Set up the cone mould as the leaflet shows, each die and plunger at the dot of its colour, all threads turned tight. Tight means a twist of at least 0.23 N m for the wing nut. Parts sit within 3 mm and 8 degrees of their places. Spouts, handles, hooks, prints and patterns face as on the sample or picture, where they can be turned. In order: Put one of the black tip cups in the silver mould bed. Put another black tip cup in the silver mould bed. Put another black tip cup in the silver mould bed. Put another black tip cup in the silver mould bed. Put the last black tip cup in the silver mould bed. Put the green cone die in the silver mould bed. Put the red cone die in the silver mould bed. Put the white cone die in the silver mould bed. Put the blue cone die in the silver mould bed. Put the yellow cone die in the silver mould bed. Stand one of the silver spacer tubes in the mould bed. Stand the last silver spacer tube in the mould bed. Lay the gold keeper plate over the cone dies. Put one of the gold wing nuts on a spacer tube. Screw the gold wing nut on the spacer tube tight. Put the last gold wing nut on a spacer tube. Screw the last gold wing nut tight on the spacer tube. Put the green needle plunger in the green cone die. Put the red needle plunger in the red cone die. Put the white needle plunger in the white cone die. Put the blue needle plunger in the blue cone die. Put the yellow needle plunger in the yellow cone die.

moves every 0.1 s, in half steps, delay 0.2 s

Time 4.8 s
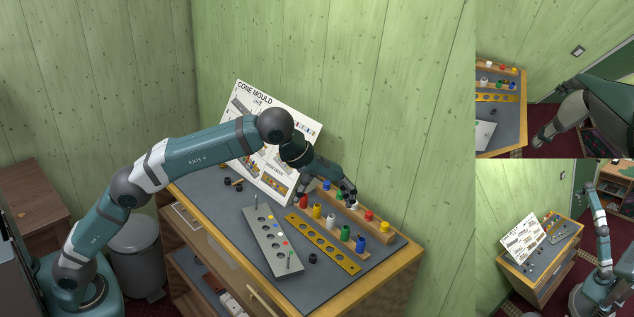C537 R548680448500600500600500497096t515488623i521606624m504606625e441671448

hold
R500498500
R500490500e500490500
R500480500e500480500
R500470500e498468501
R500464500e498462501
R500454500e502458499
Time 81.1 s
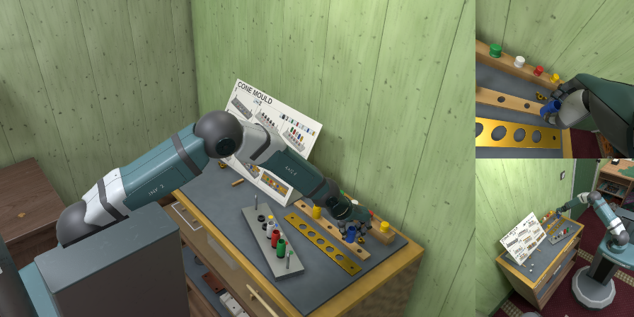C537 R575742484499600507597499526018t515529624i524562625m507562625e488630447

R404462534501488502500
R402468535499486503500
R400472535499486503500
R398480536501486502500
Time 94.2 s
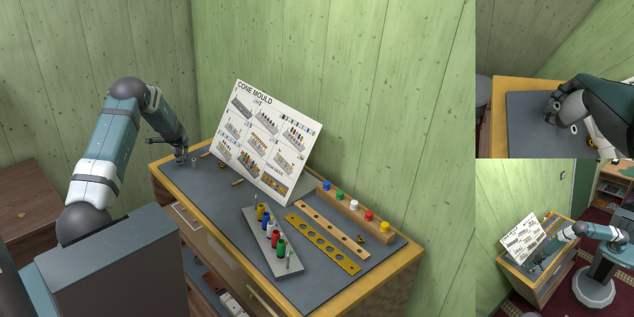C537 R446757588500600500518500598013t516530624i524559625m506559625e434641498

R503478497t500505499i499498499m500498499
R509454489500502500500t501512497i499496498m500496497
R528438470500506500500t501516495i499494497m499494496
R548432452500510500500i499493498
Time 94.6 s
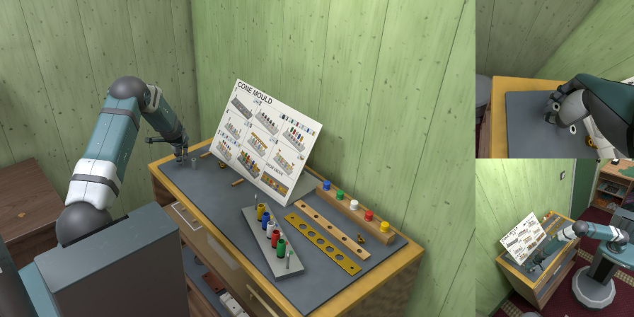C537 R447754588500600500518500598012t515531624i524557625m506557625e434637496

R564440438500514500500t501515495i498492497m499493497
R570452430500516500500t501513496
R575464426498516501500i498491497
R579468423498516501500
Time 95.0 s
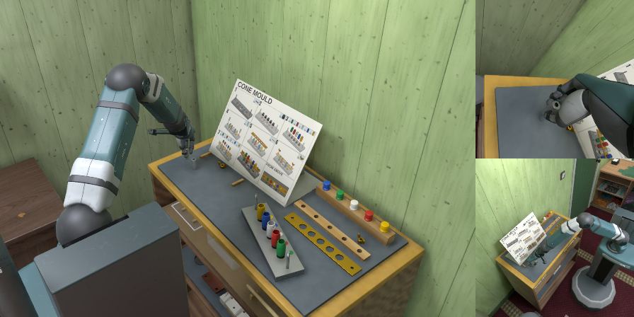C537 R457741577500600500525500597008t516534623i524558625m506556624e438624487

R581474423498518501500
R581478423500520500500
R580482421500520500500
R582486420499520498500
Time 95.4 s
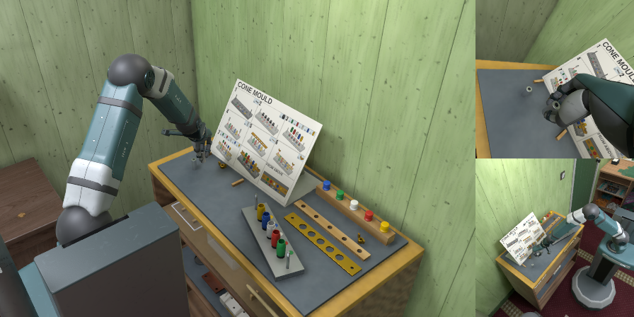C537 R472735562500600500538500593008t516533624i524558625m506556624e444616478

R584488419498520501500
R584490419498522501500
R583494418498522501500
R581498418500522500500
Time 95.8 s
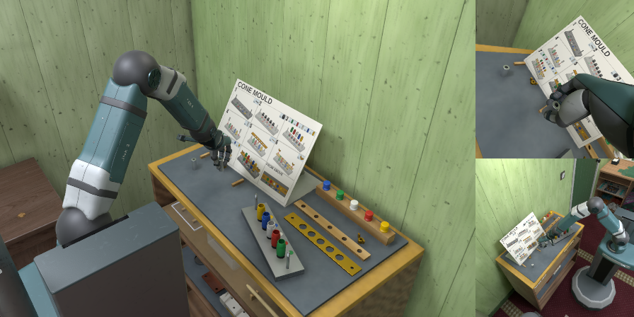C537 R489732546500600500551500586008t516533624i524558625m506556624e449611469

R582500420499522498500
R579504423500522500500
R563508439500516500500
R543512457500512500500
